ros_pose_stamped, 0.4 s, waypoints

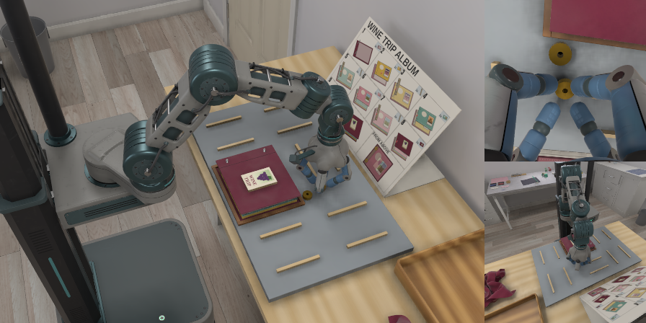R 554 -248 55, 0 1 -100, 59 81 1, 27, tips 0 -25 156, 22 0 155, 0 21 154, -22 0 154. Base. Camera 59 -1006 1111, 23 63 -74, 94 -35 0
pose: {position: {x: 0.5539, y: -0.2479, z: 0.0550}, orientation: {x: -0.312, y: -0.950, z: -0.003, w: 0.001}}
gripper: {position: 0.0271}
thumb: {thumb_x: 0.0000, thumb_y: -0.0246, thumb_z: 0.1556}
index: {index_x: 0.0218, index_y: 0.0000, index_z: 0.1547}
middle: {middle_x: 0.0000, middle_y: 0.0215, middle_z: 0.1545}
ring: {ring_x: -0.0216, ring_y: 0.0000, ring_z: 0.1545}
base: {forward: 0.0000, left: 0.0000, turn_left: 0.000}

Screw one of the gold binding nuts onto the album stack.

pose: {position: {x: 0.5531, y: -0.2478, z: 0.0370}, orientation: {x: -0.312, y: -0.950, z: -0.003, w: 0.001}}
gripper: {position: 0.0376}
thumb: {thumb_x: 0.0000, thumb_y: -0.0290, thumb_z: 0.1581}
index: {index_x: 0.0289, index_y: 0.0000, index_z: 0.1577}
middle: {middle_x: 0.0000, middle_y: 0.0283, middle_z: 0.1576}
ring: {ring_x: -0.0282, ring_y: 0.0000, ring_z: 0.1576}
